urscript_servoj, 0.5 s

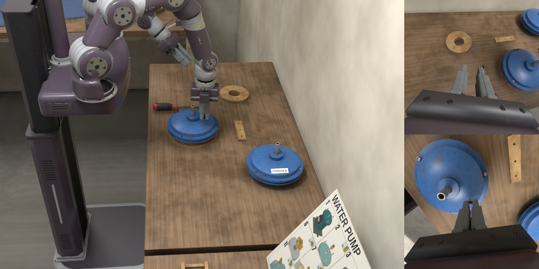R joints -23 34 36 91 0 19 121, 407 -43 114, 1 0 -100, 99 -15 1, 8. L joints 39 -6 80 104 120 45 2, 361 254 170, 68 -25 -69, -35 -94 -1, 22. Torso joints 804. Base. Camera 261 -1403 1080, 8 79 -61, 100 -9 2
servoj([-0.3968, 0.5933, 0.6232, 1.5821, -0.0037, 0.3348, 2.1184]) # right
rq_move(234) # right
servoj([0.6739, -0.0989, 1.3940, 1.8127, 2.0917, 0.7882, 0.0290]) # left
rq_move(196) # left
set_torso([0.804])
set_base([0.000, 0.000, 0.0000])

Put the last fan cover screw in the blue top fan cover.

servoj([-0.3807, 0.4867, 0.7719, 1.8174, -0.0083, 0.0726, 2.4781]) # right
rq_move(255) # right
servoj([0.6719, -0.0957, 1.4064, 1.7972, 2.0944, 0.7873, 0.0289]) # left
set_torso([0.807])
